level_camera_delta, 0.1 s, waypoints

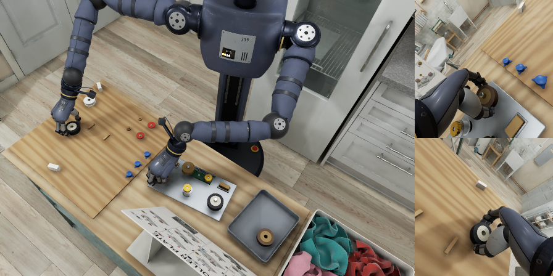R -506 1050 773, 0 100 0, -49 0 -87, 52, tips 15 11 124, 24 79 125, 7 77 125, -10 40 66, -21 39 59. L -122 1025 547, 0 100 0, 74 0 67, 52, tips 15 -9 124, 24 -76 126, 6 -76 126, -10 -40 66, -22 -39 59. Base. Camera 1075, 4 82 58, 100 -5 0

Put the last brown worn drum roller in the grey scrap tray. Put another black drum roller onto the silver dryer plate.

R500480500500499499483t501520497i499490499m499493498r500500497l501500497 L500480500500499501483t501480498i499508498m500509497r500500497l501500497
